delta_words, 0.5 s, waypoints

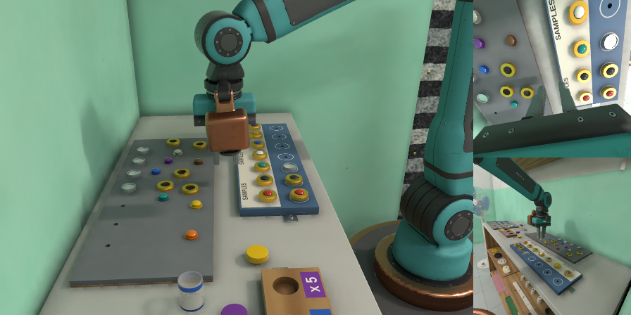R -25 342 745, 1 100 0, 100 -1 3, 26. Camera 414, -1 42 91, 100 2 0

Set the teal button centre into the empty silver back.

R left 116 down 11 near 54 tipaway 0
